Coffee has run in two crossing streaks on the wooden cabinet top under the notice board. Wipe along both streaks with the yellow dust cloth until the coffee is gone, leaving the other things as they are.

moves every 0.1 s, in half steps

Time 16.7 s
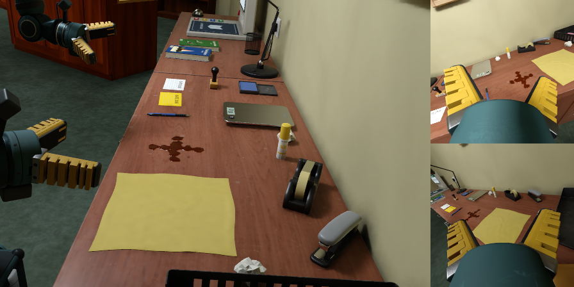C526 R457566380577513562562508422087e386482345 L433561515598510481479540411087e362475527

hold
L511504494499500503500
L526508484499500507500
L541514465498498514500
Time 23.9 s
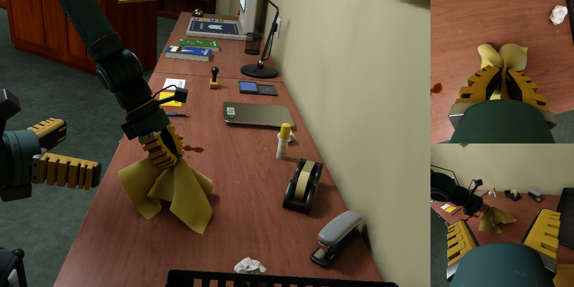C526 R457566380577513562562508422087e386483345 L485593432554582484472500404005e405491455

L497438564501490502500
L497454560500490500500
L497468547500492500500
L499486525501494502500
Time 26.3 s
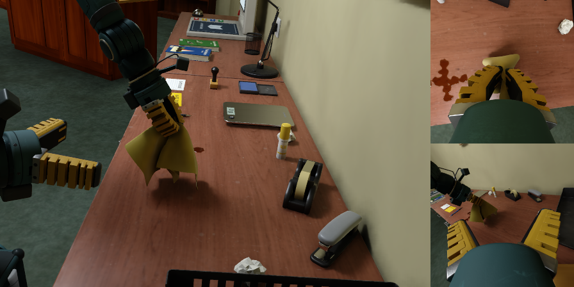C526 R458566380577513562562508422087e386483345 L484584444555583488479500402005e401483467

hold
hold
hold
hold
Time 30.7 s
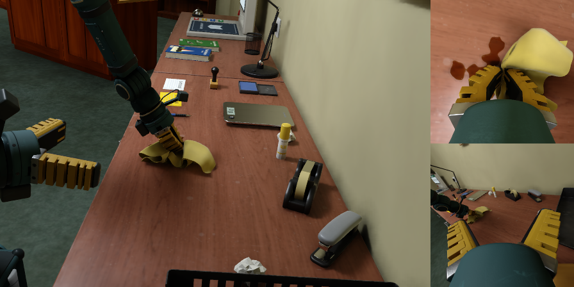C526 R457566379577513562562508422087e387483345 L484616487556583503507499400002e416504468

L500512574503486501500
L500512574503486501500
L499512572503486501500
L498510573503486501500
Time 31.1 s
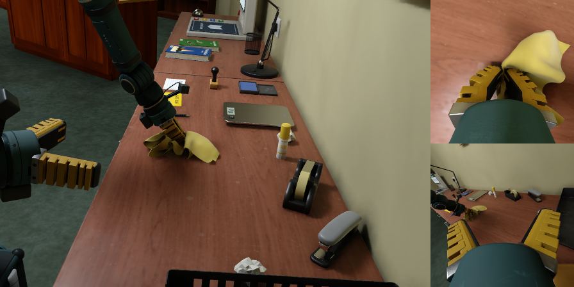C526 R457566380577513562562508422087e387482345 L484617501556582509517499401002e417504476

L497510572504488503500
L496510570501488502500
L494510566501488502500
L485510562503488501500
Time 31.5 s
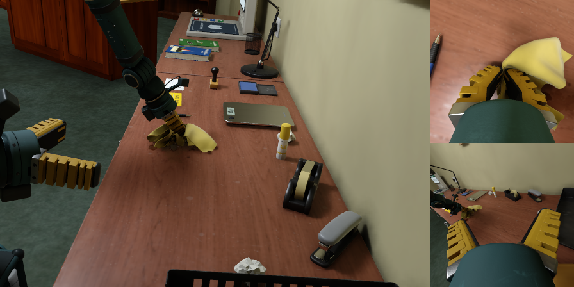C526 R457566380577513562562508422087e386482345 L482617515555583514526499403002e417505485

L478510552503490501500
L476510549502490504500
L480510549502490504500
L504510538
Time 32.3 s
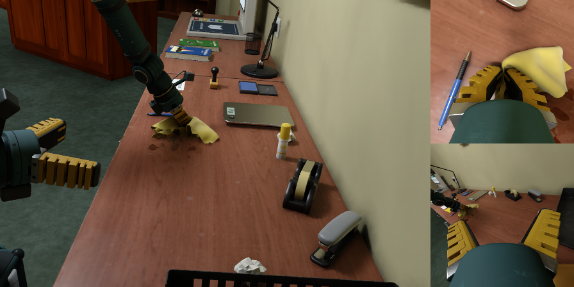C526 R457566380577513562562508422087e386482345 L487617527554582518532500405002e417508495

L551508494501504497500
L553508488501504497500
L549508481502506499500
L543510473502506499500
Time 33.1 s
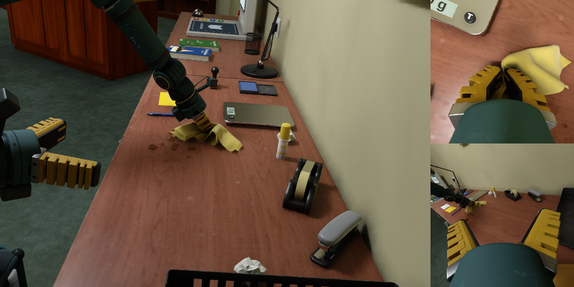C526 R457566380577513562562508422087e386482345 L504617517558581513523500403002e419516499

L524510438500510500500
L521510433500512500500
L518510434500512500500
L514510427501512502500
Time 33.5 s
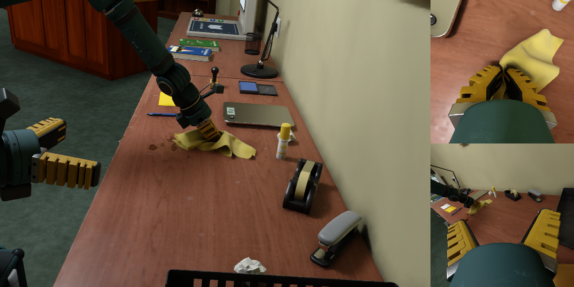C526 R457566380577513562562508422087e386482345 L508617504559580509515500401002e421517494

L507510427501510502500
L487510437501508502500
L468510451499508503500
L450510469500504504500
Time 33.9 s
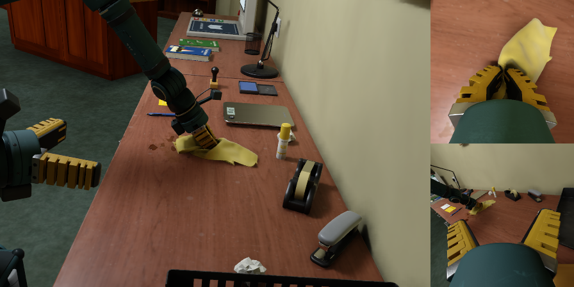C526 R457566380577513562562508422087e387482345 L505617492559581505509499400002e421514484

L436510486
L429510494501500506500e488470455
L429510498e488474468
L430510500500500504500e488478464
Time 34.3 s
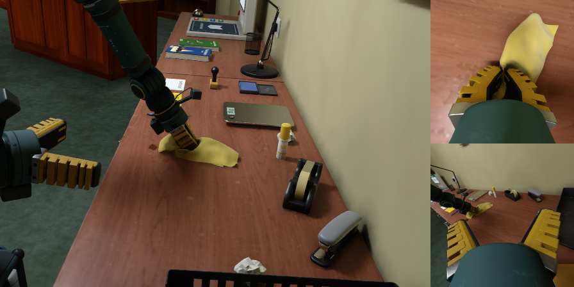C526 R457566380577513562562508422087e387482345 L489617491557582505509499400002e418506472

L429510498501500506500
L429510498
L429510498501500506500
L428510497
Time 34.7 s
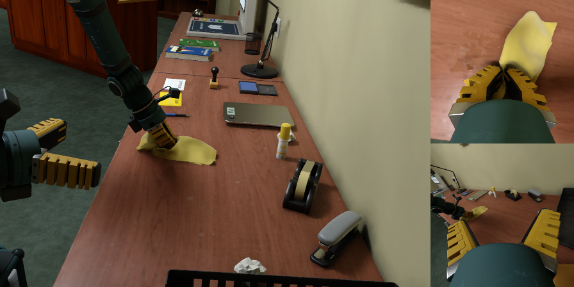C526 R457566380577513562562508422087e387482345 L476617491556583505510499400002e415503467

L428510497501498506500
L428510497
L429510498501500506500
L429508498
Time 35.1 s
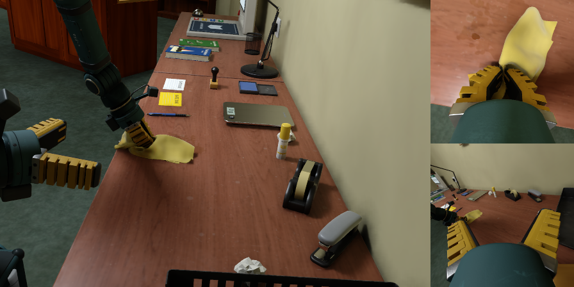C526 R457566380577513562562508422087e387482345 L462617490554584505511499401002e413499461

L432502495
L456478480500504504500
L482450462500508504500
L508432446501512502500
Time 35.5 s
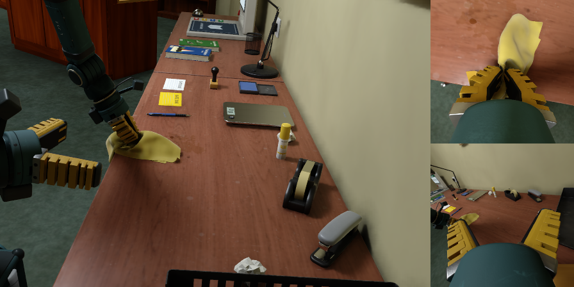C526 R458566380577513562562508422087e386482345 L455609484552585503507500400002e407492457

L523424432502516499500
L534430426500518500500
L540436421500518500500
L544444421499518498500
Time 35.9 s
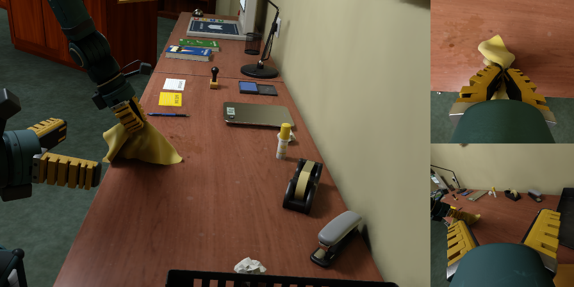C526 R457566380577513562562508422087e387482345 L462594468553585497493500400002e396480459

L549448416499518498500
L551456412498518496500
L551464412498516496500
L543474426499514498500
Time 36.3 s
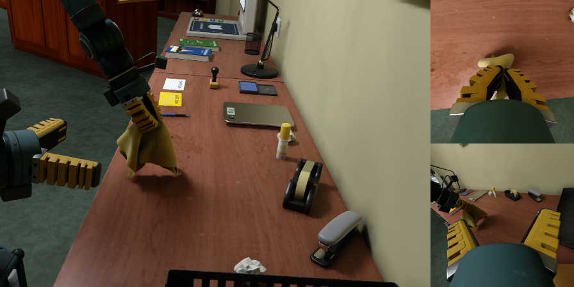C526 R458566380577513562562508422087e386482345 L474585449554584489481500402002e395478463

L534482444499510498500
L519490467499506498500
hold
hold
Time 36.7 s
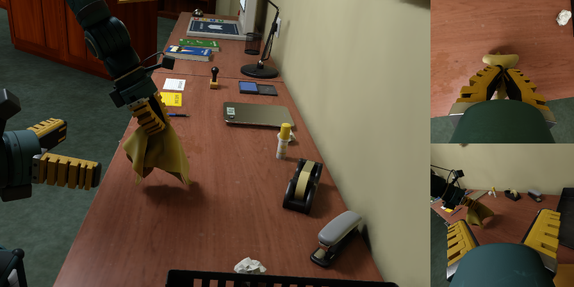C526 R457566380577513562562508422087e386482345 L477583443554583487477500403002e397479465

hold
hold
hold
hold
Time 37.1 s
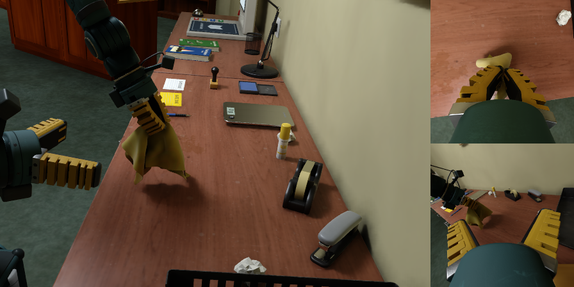C526 R457566380577513562562508422087e386482345 L477583443554583487477500403002e397479465

hold
hold
hold
hold
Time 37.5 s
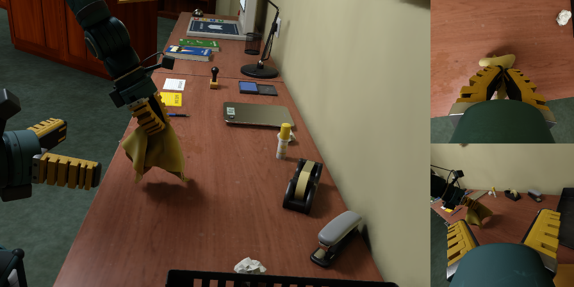C526 R458566380577513562562508422087e387482345 L477583443554583487477500403002e397479465

hold
hold
hold
hold
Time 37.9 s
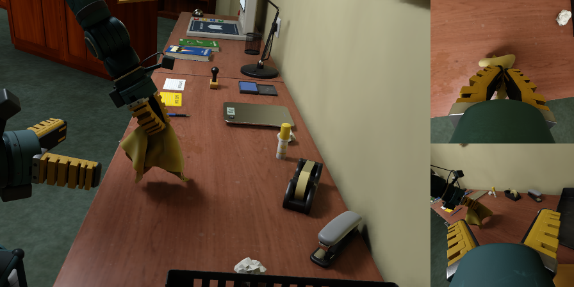C526 R458566380577513562562508422087e387482345 L477583443554583487477500403002e397479465

hold
hold
hold
hold
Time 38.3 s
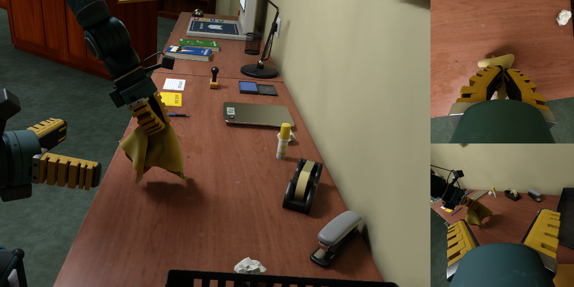C526 R458566380577513562562508422087e387482345 L477583443554583487477500403002e397479465

hold
hold
hold
hold
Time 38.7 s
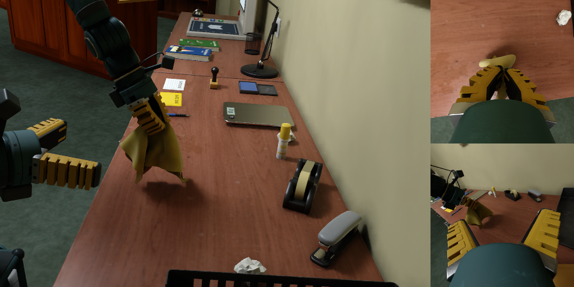C526 R458566380577513562562508422087e387482345 L477583443554583487477500403002e397479465

hold
hold
hold
hold
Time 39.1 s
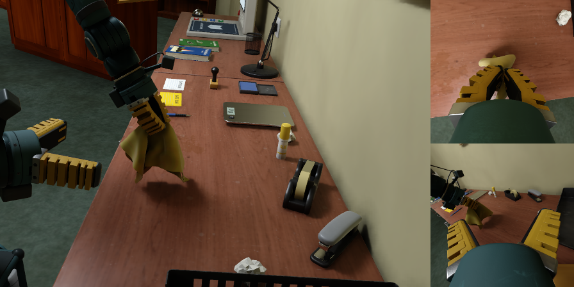C526 R458566380577513562562508422087e387482345 L477583443554583487477500403002e397479465

hold
hold
hold
hold
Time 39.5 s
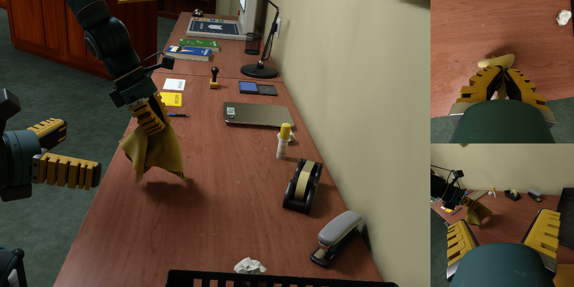C526 R458566380577513562562508422087e387482345 L477583443554583487477500403002e397479465

L502504504
L502518521500496500500
L502536546500490500500
L503550566500486500500
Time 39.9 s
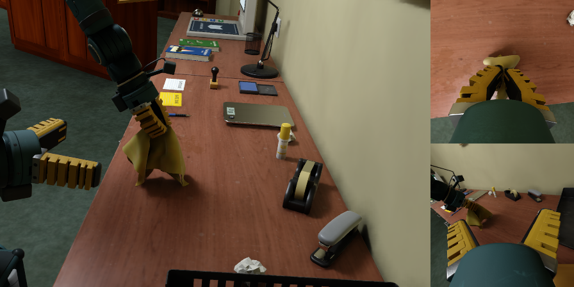C526 R457566380577513562562508422087e387482345 L477589450554583490482500402002e398481463

L503560580500484500500
L504564586500484500500
L504564590500482500500e537544501
L504562590500482500500e539544509
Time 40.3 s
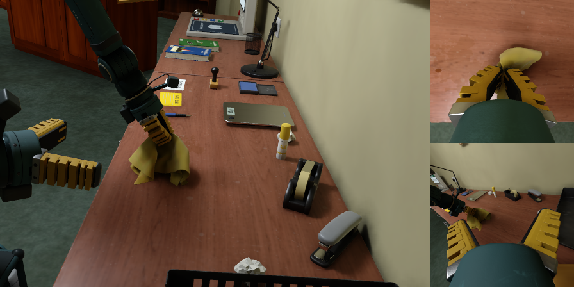C526 R458567380577513562562508422087e386483345 L478603469555584497495500400002e406490461

L503558589502482499500e538546512
L502550582502482499500e532542515
L502544573500484500500e528538519
L503534566500488500500e523532522
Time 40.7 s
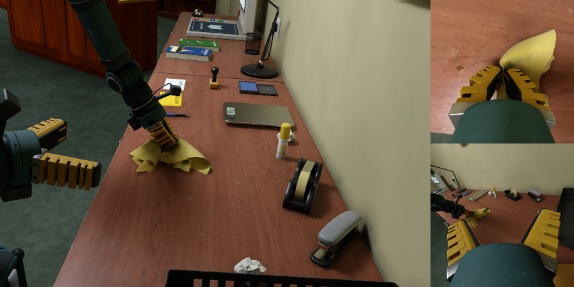C526 R457566380577513562562508422087e386482345 L479614487555583504507500400002e413499466

L503528562500488500500
L502520555500488500500
L501512554500490500500
L500510556502490499500
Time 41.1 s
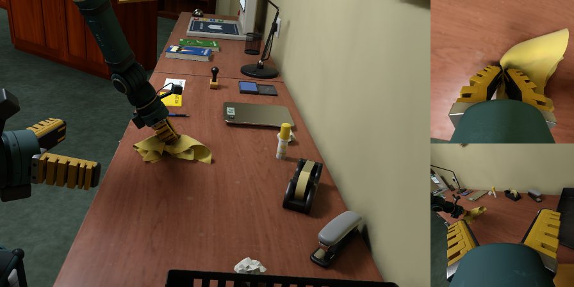C526 R457566380577513562562508422087e386482345 L479617499555583508515499401001e416503472

L503510557502488499500
L504510559501488502500
L503510562501490502500
L506510560502490499500
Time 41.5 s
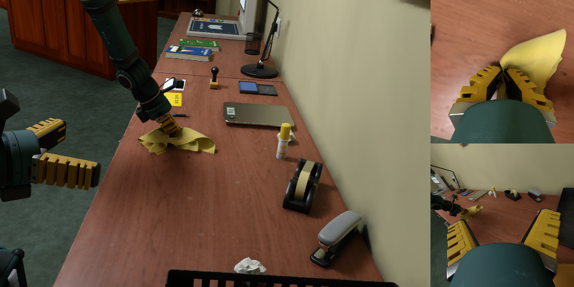C526 R457566380577513562562508422087e386483345 L479617511555583512523499403001e416504479

L508510559503490501500
L511510560503490501500
L509508556502490499500
L495508550500492500500
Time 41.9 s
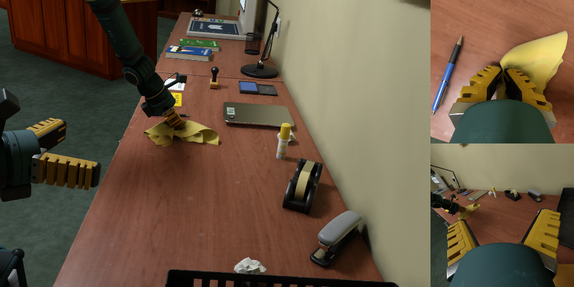C526 R457566380577513562562508422087e386483345 L481617522554582516530499405001e417506487

L478510541501492502500
L459510530502492504500
L447510514
L440510502502496504500
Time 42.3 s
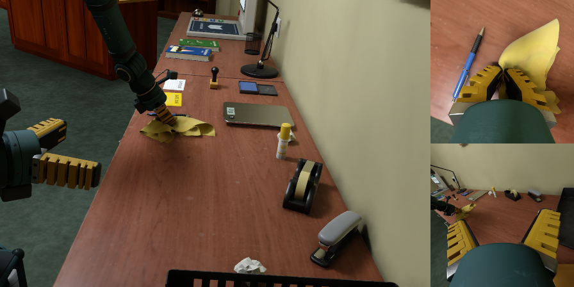C526 R457566380577513562562508422087e386483345 L473617527553583519535499406001e416504488

L444510491500498504500
L453510475500502504500
L465506462500506504500
L476494449500508504500
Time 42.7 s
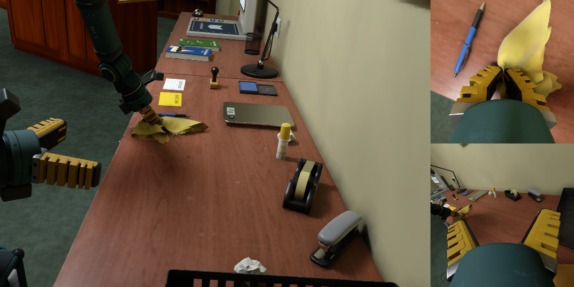C526 R457566380577513562562508422087e386483345 L464616521552584517533499406002e415501482

L490476446501510502500
L501458441501512502500
L507450431501514502500
L512446419500518500500
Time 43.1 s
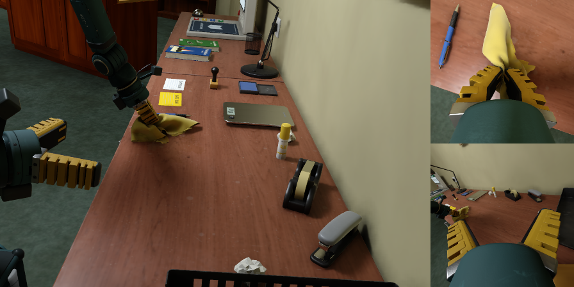C526 R457566380577513562562508422087e386483345 L464607507552584513524500403002e410493475

L516444413500520500500
L517444408500520500500
L521448406500520500500
L524452402500522500500
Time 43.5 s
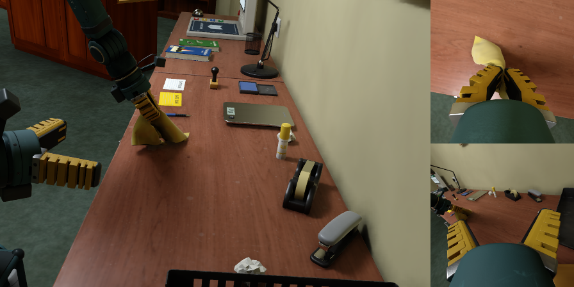C526 R457566380577513562562508422087e386483345 L469595487554584505508501400002e401483469

L524458402500522500500
L523462400498522501500
L524466399499520498500
L524470399499520498500
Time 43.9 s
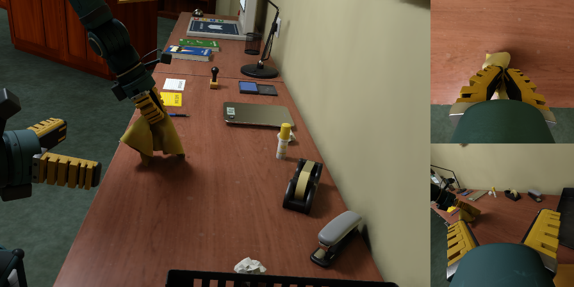C526 R457566380577513562562508422087e386483345 L474587465555584496492500400002e396479467

L524476399499520498500
L523480414499518498500
L515488434499514498500
L508494464
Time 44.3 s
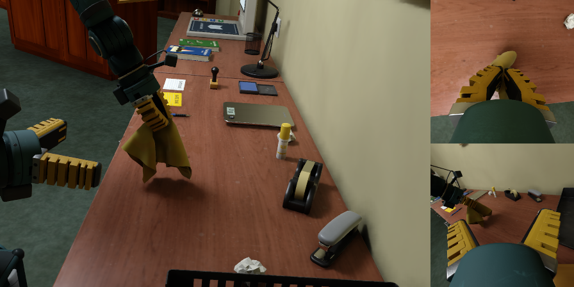C526 R458566380577513562562508422087e386483345 L478584448555583489480500402002e397480466

hold
hold
hold
L500500500
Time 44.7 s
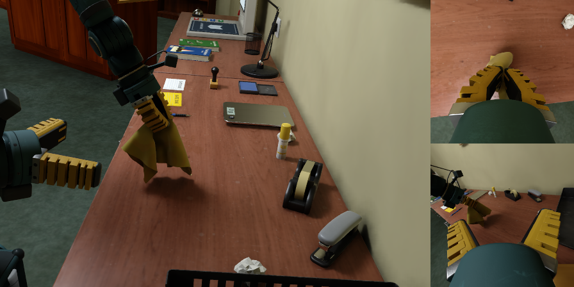C526 R458566380577513562562508422087e386483345 L478584447555583489480500402002e397480466

hold
hold
hold
hold
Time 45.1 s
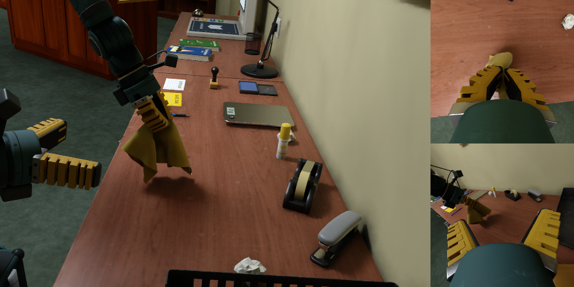C526 R458566380577513562562508422087e386483345 L478584447555583489480500402002e397480466

hold
hold
hold
hold
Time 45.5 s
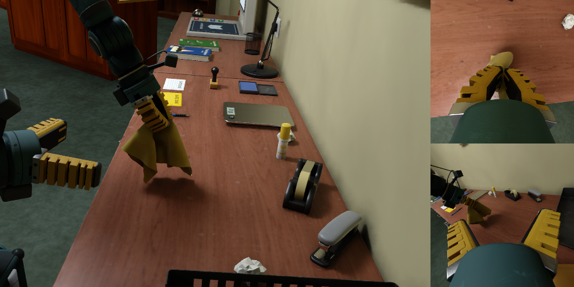C526 R458566380577513562562508422087e386483345 L478584447555583489480500402002e397480466

hold
hold
hold
hold
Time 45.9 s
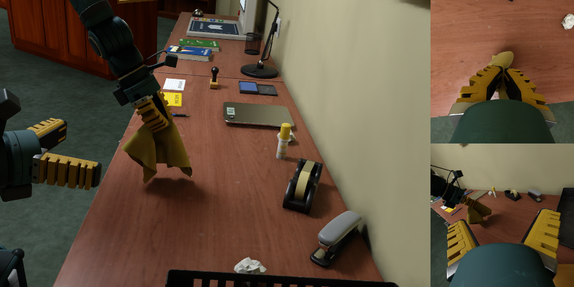C526 R458566380577513562562508422087e386483345 L478584447555583489480500402002e397480466

hold
hold
hold
hold
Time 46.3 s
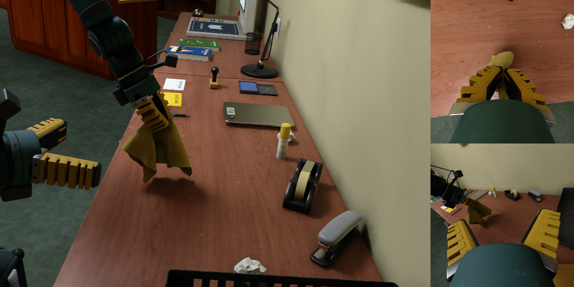C526 R458566380577513562562508422087e386483345 L478584447555583489480500402002e397480466

hold
hold
hold
hold
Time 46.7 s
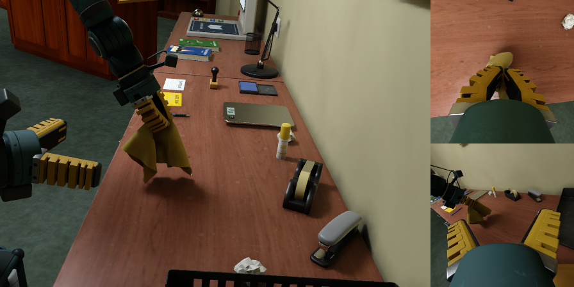C526 R458566380577513562562508422087e386483345 L478584447555583489480500402002e397480466

hold
hold
hold
hold
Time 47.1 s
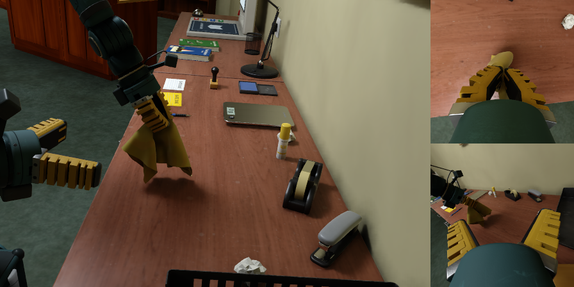C526 R458566380577513562562508422087e386483345 L478584447555583489480500402002e397480466

hold
hold
hold
hold
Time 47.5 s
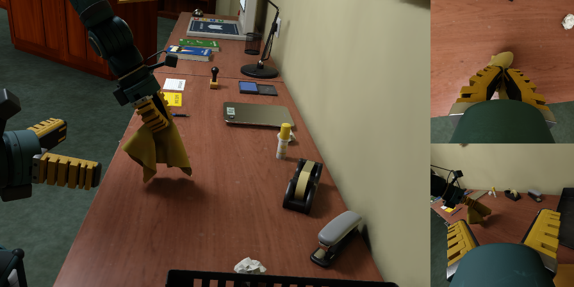C526 R458566380577513562562508422087e386483345 L478584447555583489480500402002e397480466

hold
hold
L508512480500504500500
L515526459500508500500
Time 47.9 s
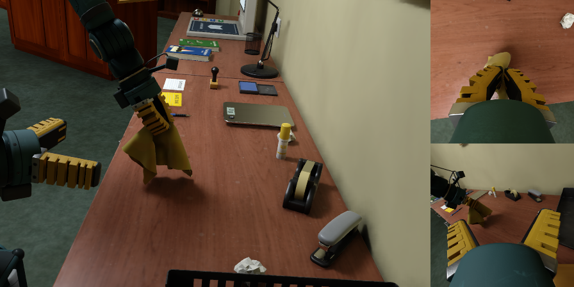C526 R457566380577513562562508422087e386483345 L479585444554583488478500402002e398481465

L521540440500510500500
L523550432499512498500
L522558430499512498500
L523562432499510498500
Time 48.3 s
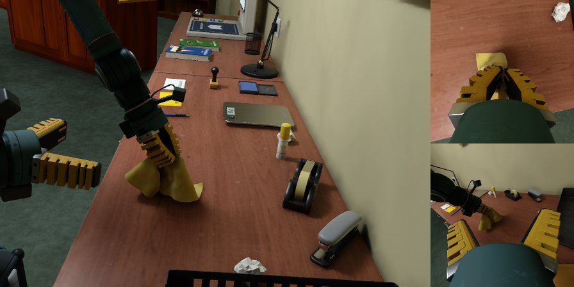C526 R457566380577513562562508422087e386482345 L485597430553583483470500405002e405491456

L520564435499510498500
L520566438499510498500
L518558452500508496500
L512552462
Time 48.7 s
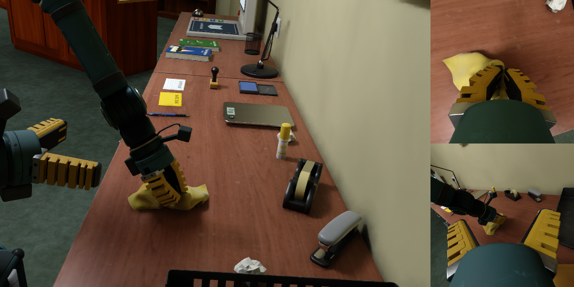C526 R458566380577513562562508422087e386482345 L489611418554582480464500407002e411505446

L508538471499504498500
L506532481
L505518493
hold
